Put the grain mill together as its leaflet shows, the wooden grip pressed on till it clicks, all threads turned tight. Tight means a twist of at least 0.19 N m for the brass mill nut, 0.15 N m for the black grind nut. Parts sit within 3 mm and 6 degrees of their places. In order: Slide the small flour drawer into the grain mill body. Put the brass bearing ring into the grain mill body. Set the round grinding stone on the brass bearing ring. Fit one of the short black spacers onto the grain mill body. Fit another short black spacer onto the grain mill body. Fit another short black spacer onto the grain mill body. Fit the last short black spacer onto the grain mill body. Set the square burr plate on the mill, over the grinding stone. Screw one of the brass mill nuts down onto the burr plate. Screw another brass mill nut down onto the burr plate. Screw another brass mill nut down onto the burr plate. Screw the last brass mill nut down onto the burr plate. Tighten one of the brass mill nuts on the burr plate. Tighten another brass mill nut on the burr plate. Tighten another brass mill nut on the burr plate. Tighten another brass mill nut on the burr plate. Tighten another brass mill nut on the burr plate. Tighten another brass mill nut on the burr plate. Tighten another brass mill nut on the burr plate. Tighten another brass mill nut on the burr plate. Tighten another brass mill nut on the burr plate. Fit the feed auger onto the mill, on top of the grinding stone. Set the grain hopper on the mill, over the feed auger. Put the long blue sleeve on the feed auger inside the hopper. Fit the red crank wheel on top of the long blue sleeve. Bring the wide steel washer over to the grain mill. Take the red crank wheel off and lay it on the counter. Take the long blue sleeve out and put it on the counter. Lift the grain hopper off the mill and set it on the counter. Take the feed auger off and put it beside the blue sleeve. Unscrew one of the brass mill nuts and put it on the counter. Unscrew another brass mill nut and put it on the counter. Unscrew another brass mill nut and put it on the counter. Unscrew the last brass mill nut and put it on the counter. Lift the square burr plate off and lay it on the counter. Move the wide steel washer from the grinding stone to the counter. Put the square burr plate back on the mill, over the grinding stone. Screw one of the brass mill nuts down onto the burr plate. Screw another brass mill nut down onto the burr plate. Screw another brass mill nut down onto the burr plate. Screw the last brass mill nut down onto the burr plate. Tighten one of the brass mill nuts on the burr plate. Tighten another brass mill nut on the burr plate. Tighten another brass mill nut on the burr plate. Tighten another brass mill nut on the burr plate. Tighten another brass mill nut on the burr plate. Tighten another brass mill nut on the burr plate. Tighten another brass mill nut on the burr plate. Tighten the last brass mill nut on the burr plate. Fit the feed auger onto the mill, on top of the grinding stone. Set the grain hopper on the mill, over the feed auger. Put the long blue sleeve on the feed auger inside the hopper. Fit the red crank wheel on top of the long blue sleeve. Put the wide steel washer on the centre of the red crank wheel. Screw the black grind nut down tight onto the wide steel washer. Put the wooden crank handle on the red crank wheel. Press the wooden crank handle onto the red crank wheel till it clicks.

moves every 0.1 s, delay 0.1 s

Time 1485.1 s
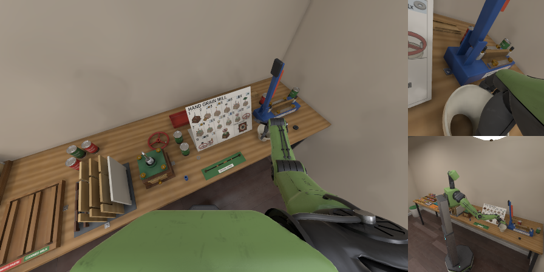C558 R603684375500600500555500583096t516483620i522613621m504611623r487610620e574616284 E500558

hold
hold
R499488501500501500500
R496474503r501497501
R486463510500499500500
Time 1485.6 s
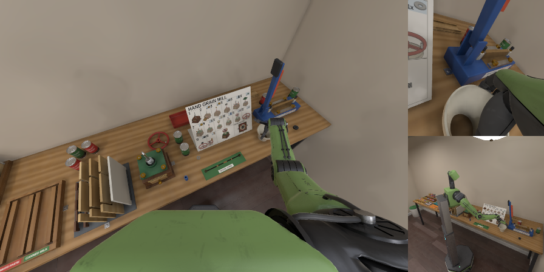C558 R602682374500600500556500583096t516482620i521612621m504611623r487609620e574616284 E500558

R474463513500496501500
R466462516500493501500
R465463516499492500500t497508502
R465462515499491500500
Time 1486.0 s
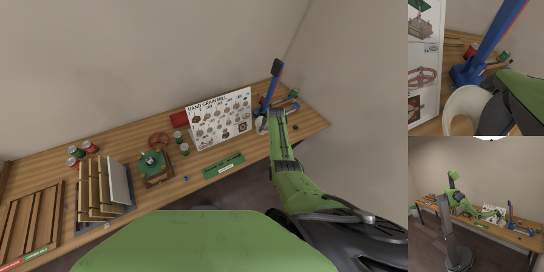C558 R593667379499600500552501586096t516482620i521612621m504611623r487609620e572617285 E500558

R466463512499492501500
R465461509500492501500
R466460506500491500500
R466460504500491500500
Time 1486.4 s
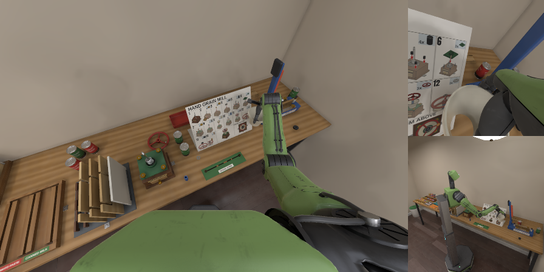C558 R577650384498600499540502592096t515482620i521612621m504611623r487609620e564615290 E500558

R467459503500491500500m501493502
R467459500500491500500
R468458498500490500500
R469459495500490500500
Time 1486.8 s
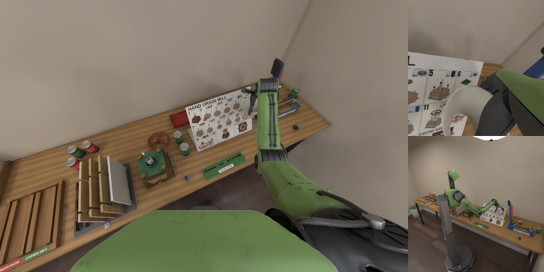C558 R565635385499600499528501596096t515482620i522612621m504611624r487609620e560613294 E500558

R469458493501490500500
R473462491501491500500
R478468491501492499500t497507502i498489504r501496501
R487481494500495500500
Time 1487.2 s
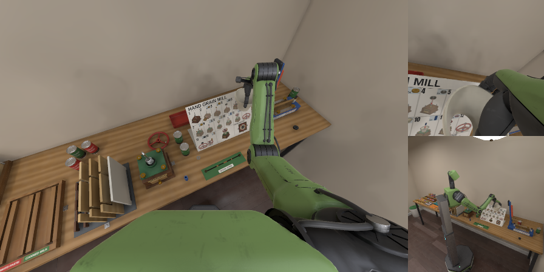C558 R553618382500600500515500599096t515482620i522612621m504610624r487609620e553610298 E500558

hold
hold
hold
hold
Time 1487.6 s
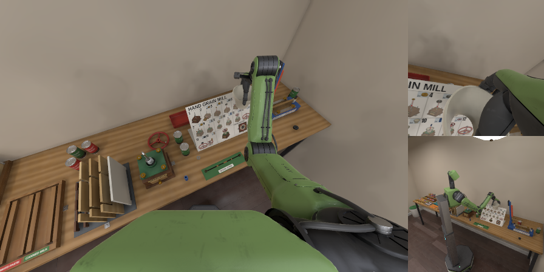C558 R550613381500600500510500599096t514480619i521611621m504610624r487608621e551609299 E500558

Rt499508501r501497501
B498500505
B494500515
B489500527
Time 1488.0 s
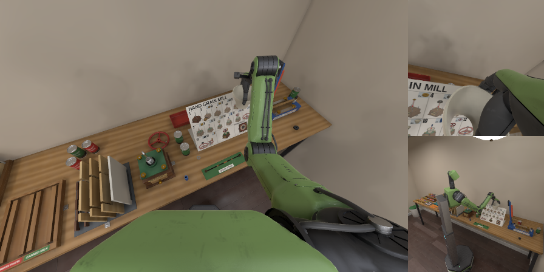C558 R550613381500600500511500599096t515481619i521612621m504610624r487608621e551609299 E500558

R498499498 B484499538
B480499547
R498498498 B477499556
B474499562
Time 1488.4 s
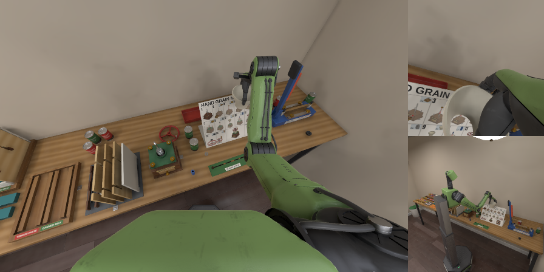C558 R550613381500600500510500599096t515481619i521612621m504610624r487608621e551609299 E500558

R500499500 B471498570
B468498575
B467498579
B466497581
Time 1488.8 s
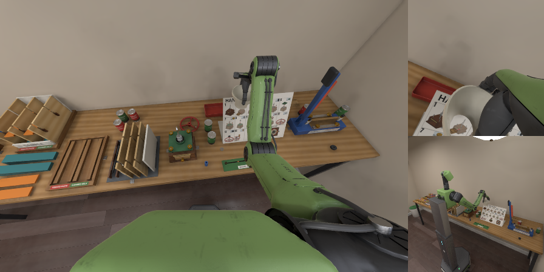C558 R549613381500600500510500599096t515481619i521612621m504610624r487608621e553609299 E500558

B466497583
R500499500 B466497580
B468498576
B469498573
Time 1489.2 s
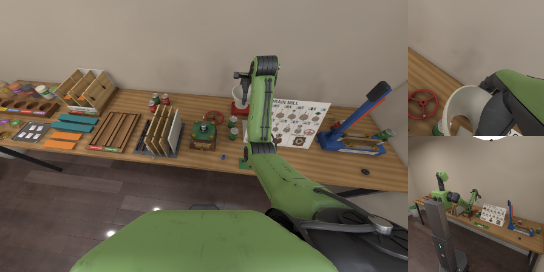C558 R549613381500600500510500599096t515481619i521612621m504610624r487608621e553609299 E500558

B471498569
B474498563
R500500500 B478498555
B481499545
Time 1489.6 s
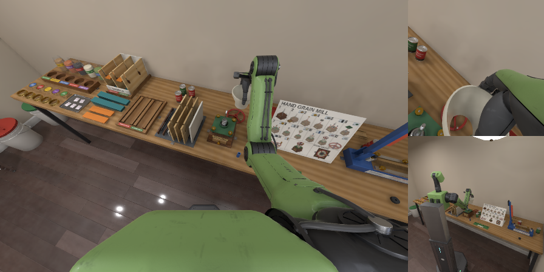C558 R549613381500600500510500599096t515481619i521612621m504610624r487608621e551609299 E500558

B485499534
R502500500r501496501 B490499525
B495499515
hold
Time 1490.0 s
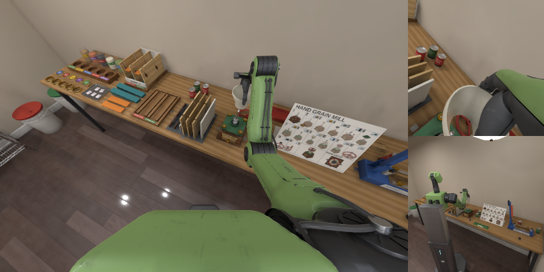C558 R550613381500600500510500599096t515481619i521612621m504610624r487608621e551609299 E500558

R500500501
hold
hold
hold
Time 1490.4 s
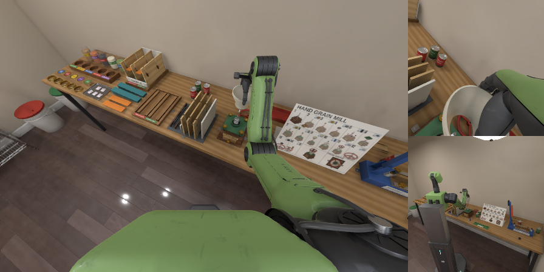C558 R550613381500600500511500599096t515481619i521611621m504610624r487608621e551609299 E500558

R501509499 B500500500
R502517499500501500500
R502515499
hold
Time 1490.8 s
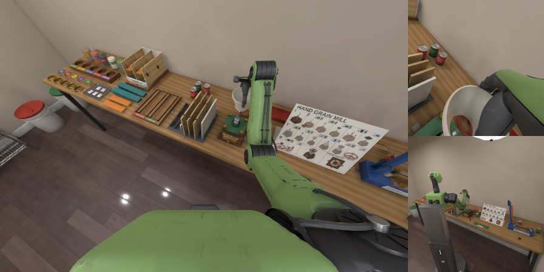C558 R550618380500600500511500599096t515481619i521611621m504610624r487608621e551611297 E500558

hold
hold
hold
hold
R501499500
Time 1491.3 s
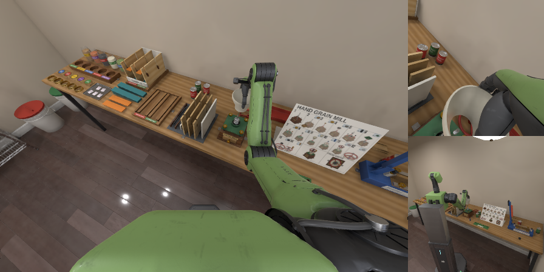C558 R550618380500600500511500599096t515481619i521611621m504610624r487608621e552612296 E500558

R501498500
hold
hold
hold
R499510500
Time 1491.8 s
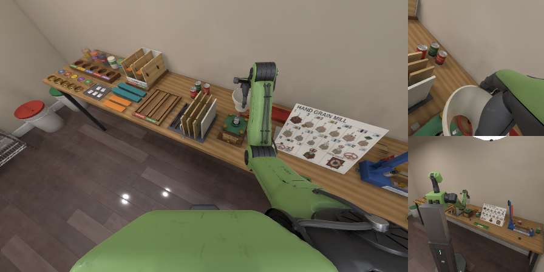C558 R551618380500600500511500599096t515481619i521611621m504610624r487608621e552611297 E500558

R498522500500499500500
R498531500
R499533500
R500534500
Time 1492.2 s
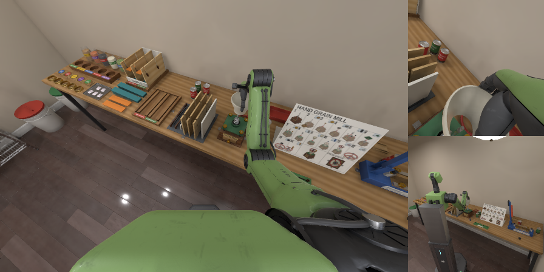C558 R550626381500600500511500599096t515481619i521611621m504610624r487608621e551614294 E500558

R500535500
R500534500500499500500
R499532499
R499527499
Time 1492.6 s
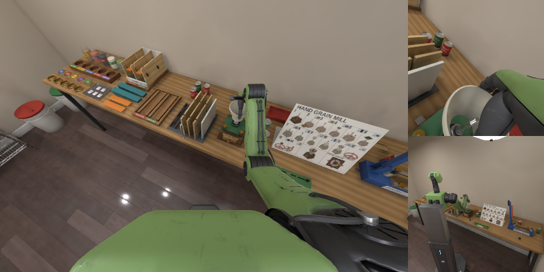C558 R550642381500600500510500600096t515481619i521611621m504610624r487608621e551619287 E500558

R500520499
R500510500
R500503500
hold
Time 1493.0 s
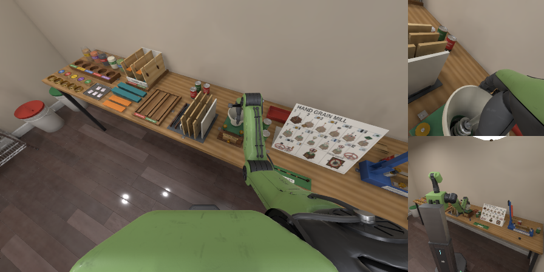C558 R550650380500600500510500600096t515481619i521611621m504610624r487608621e551620286 E500558

hold
R500502500
R500504500
R500506500
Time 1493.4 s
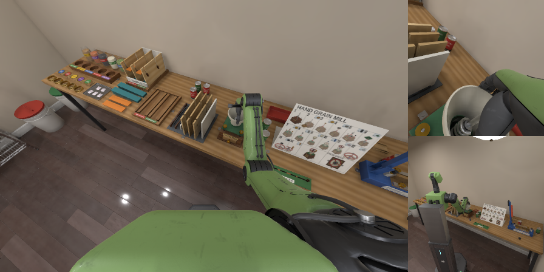C558 R550650381500600500510500600096t515481619i521611621m504610624r487608621e551621286 E500558

R500506500
hold
R500504499
hold
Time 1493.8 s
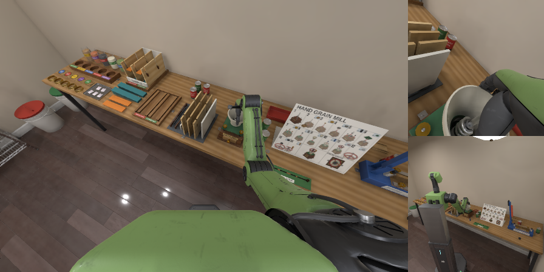C558 R550651381500600501510500600096t515481619i521612621m504610624r487608621e551621286 E500558

hold
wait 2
R500502500
R500501499
hold
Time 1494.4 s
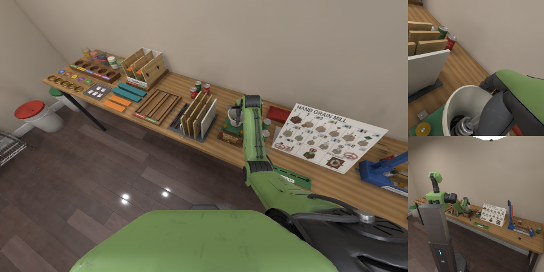C558 R550651381500600501510499600096t515481619i521612621m504610624r487608621e551621286 E500558

R499500500t499507502i498489503m500495500r502496501
hold
hold
R499498501
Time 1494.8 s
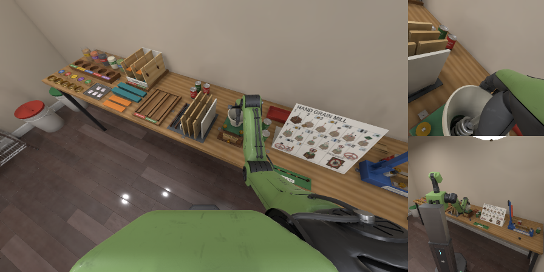C558 R550651381500600500510500600096t515481619i521610621m504609623r488608621e551621285 E500558

R500498502
hold
R501497500
hold
